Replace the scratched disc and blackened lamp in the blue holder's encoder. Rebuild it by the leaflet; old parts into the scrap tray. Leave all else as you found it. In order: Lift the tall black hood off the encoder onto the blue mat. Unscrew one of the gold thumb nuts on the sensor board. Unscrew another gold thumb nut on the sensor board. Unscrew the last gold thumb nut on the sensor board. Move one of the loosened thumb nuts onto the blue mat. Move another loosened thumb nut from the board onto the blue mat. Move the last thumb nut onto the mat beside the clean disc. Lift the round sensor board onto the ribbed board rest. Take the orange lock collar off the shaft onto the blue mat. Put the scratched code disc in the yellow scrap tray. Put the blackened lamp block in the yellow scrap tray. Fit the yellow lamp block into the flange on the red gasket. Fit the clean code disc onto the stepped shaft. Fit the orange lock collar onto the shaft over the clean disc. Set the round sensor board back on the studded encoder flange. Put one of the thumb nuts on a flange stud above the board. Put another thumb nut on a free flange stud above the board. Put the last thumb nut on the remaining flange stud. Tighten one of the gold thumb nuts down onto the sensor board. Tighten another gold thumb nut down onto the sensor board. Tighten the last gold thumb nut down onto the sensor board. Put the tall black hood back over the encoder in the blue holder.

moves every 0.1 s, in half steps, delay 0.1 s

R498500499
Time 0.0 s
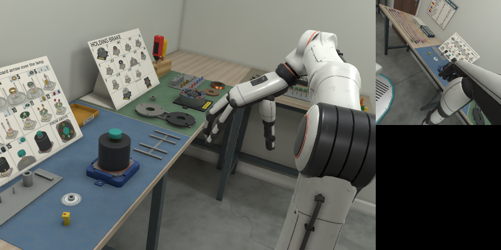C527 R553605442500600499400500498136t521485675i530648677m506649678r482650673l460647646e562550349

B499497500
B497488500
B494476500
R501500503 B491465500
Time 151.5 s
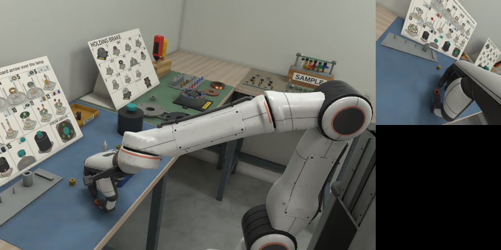C527 R465658430496600506437493578010t525545654i525589656m509562605r486557594l470556584e588559405

Rt500503500i501495500
Rt500502500i500495500
Rt500502500i500495500
Rt500503500i500495500
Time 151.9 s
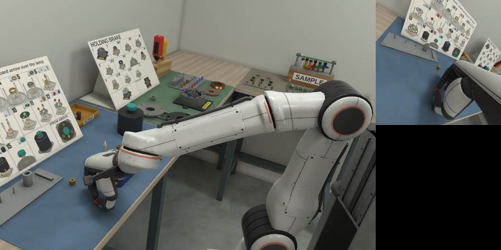C527 R465658430496600506437493578002t524549654i525583657m509562605r486557594l470556584e588559405

Rt500503500i500495500
Rt500499500i500499500
Rt501502499i501497498m500500499r500500499l500500499
Rt501505497i501494496m500500495r500500496l501500496
Rt501506497
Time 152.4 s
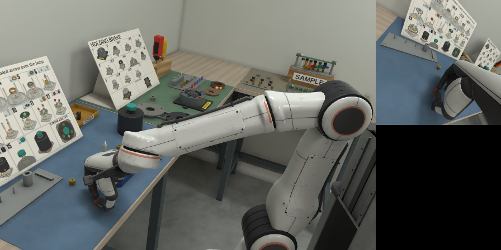C527 R465658430496600506437493578001t524549655i526581657m509562605r486557594l470556584e588559405

Rt501508497i501493497m500500495r500500496l501501496
Rt501506498i501494498m500500496r500500496l501501496
Rt501504498i501496498m500500496r500501496
Rm500500496r500501496l500501497
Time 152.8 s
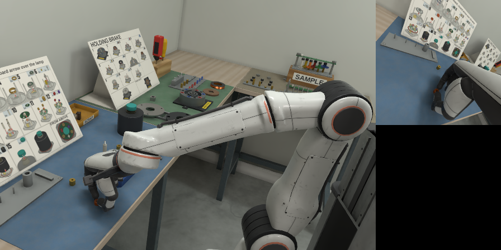C527 R465658430496600506437493578000t524550655i526581657m509562599r486557588l470557579e588559405

Rm500500496r500501496l500501497
R500498500m500501497r500501497
R500486500
R500468507m500501499r499502499
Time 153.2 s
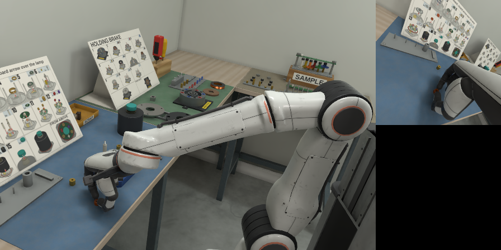C527 R465658430496600506437493578001t525549655i526581657m509562594r486558583l470558575e588559405

R504444535
R505424564
R507416580t500505498m500500499r500501499
R506416586t500506498i501495498m500500498r500501498l500501499
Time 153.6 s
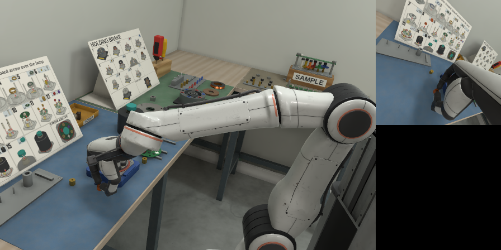C527 R466647438496600506437493578001t525549655i526581657m509563593r486559582l469558575e592560403

R507424584i501494497m500501498l500501498
R506438581t501507497i501493497m500501498r500501498
R506466586502500501500t501508497i501492496
R506494586t501508496m500500499
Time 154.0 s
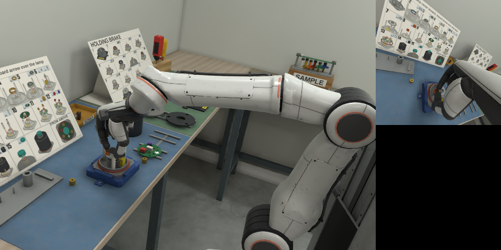C527 R467631456496600505437494578002t524550655i526581657m509564590r486560581l469559573e592560399

R506522558502502501500m500500499
R503536525r499501499
R501528506
R500512500
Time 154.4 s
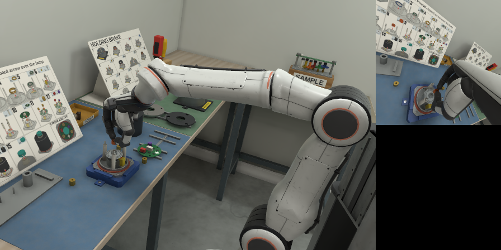C527 R468633469496600504438494578002t524550655i526581657m509564589r486561580l469559573e587559399

Rt501507497i501493496
R501500498t501505498i501495497l500500499
Rt501504498i501496498m500500501l501500500
Rm500499502r500499501l501500501
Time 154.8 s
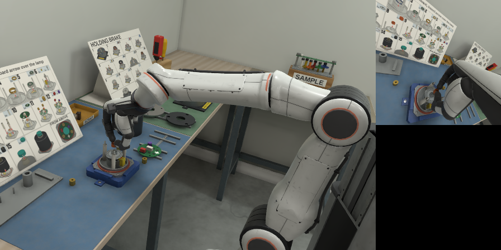C527 R468635469496600505438493578002t524549655i526581657m509564589r485561580l469559572e587559399

Rr500499502l501499502
Rm500499502
hold
R501508498i500497498m500500502r500500501l501500501
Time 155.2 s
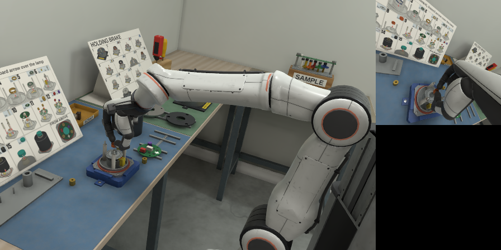C527 R468635469496600505438493578001t525549655i526581657m509563591r485560581l469558574e587559399

R503516499t500503499m500500502r500499502l501500502
R503516499m500500502r500499502
R500510500m500500502r500499502l501499502
R500508500m500500502
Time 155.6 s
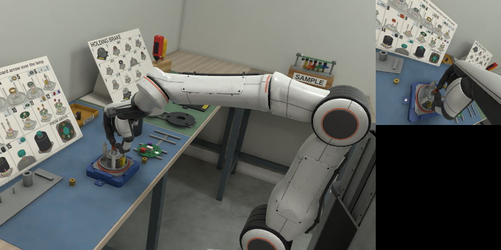C527 R468638468496600505438493578001t524549655i526581657m509563593r486559583l469558576e587559399

R500508500m500500502r500500501
R500506500i500497499r500500501l501500501
hold
hold
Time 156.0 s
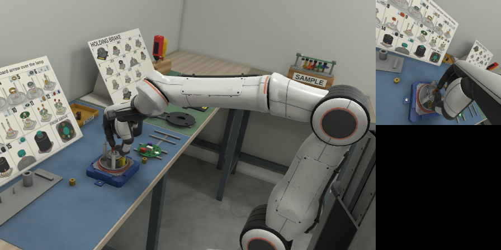C527 R468639468496600505438493578001t524549655i526581657m509562596r486559585l469557577e587559399

Rt501505498i501495498m500500501
Rt501508496i501492496m500500499r500500499l500501499
R500506500t502510495i502490495m500501497r500501497l500501497
R500514500m500500496r500501496
R501520498t502512495i502488494m500500496r500501496l500501497
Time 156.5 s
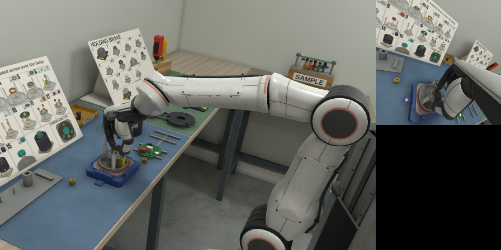C527 R468639469495600505438493578001t524549654i526581657m509563594r486560583l469558576e587559399

R501526498t502515494i503487493m500501497r500501497l500501498
R501532498t502516493i503484492m500501498
R501534498t503518492i503482491l501501499
R501532498t504521491i503481491m500500499
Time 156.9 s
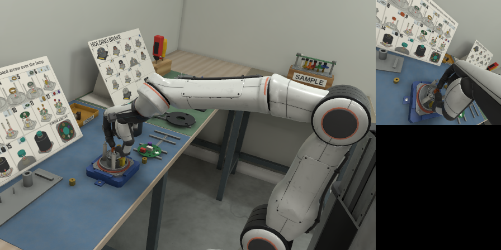C527 R468641469494600506438492578002t522549654i526581655m509564590r486561580l469559573e587559399

Rt505522490i504481491
Rr499501499
hold
hold
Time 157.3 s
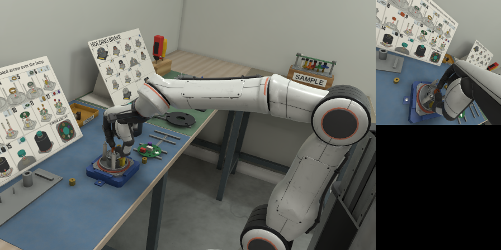C527 R468641469494600506438492578002t522548654i526580654m509564589r485561580l469560572e587559399

R502520497
R502510497
R502502497
R502494497
R501494498
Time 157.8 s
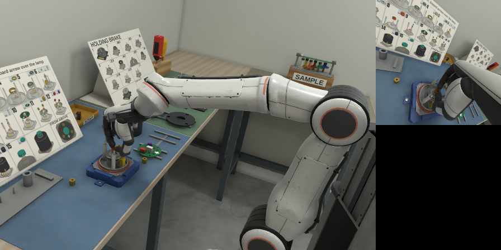C527 R468640469495600505438493578002t522549655i526581655m509564589r485561580l469560572e587559399

R501494498
Ri504480488
R501496498
hold
